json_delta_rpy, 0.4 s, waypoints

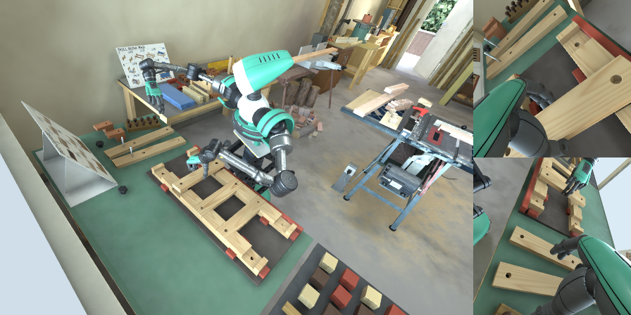R 505 -294 167, 1 1 -100, 0 100 1, 93, tips 15 -7 124, 24 101 126, 6 101 125, -10 40 66, -21 39 60. L 473 190 81, -2 13 -99, -26 96 13, 51, tips 15 -14 124, 23 -81 125, 6 -80 125, -10 -43 56, -22 -42 51. Base. Camera 830 851 849, -49 -58 -65, -84 52 16

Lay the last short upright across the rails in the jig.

{"right": {"rotation": {"roll": 0.1, "pitch": 0.0, "yaw": 0.1}, "grip": 0.96, "thumb": {"thumb_x": 0.2, "thumb_y": 0.5, "thumb_z": 0.0}, "index": {"index_x": -0.1, "index_y": -0.6, "index_z": 0.0}, "middle": {"middle_x": 0.0, "middle_y": 0.2, "middle_z": 0.0}, "ring": {"ring_x": 0.0, "ring_y": 0.1, "ring_z": -0.1}, "little": {"little_x": 0.2, "little_y": -0.1, "little_z": 0.0}}, "left": {"position": {"x": 1.9, "y": 1.3, "z": -11.3}, "rotation": {"roll": 0.1, "pitch": -0.1, "yaw": 0.5}, "grip": 0.37, "thumb": {"thumb_x": 2.0, "thumb_y": -27.0, "thumb_z": -5.9}, "index": {"index_x": -0.5, "index_y": 14.3, "index_z": -1.9}, "middle": {"middle_x": -0.7, "middle_y": 13.7, "middle_z": -2.9}, "ring": {"ring_x": 0.0, "ring_y": 0.2, "ring_z": 0.2}, "little": {"little_x": 1.0, "little_y": 1.7, "little_z": 1.7}}}
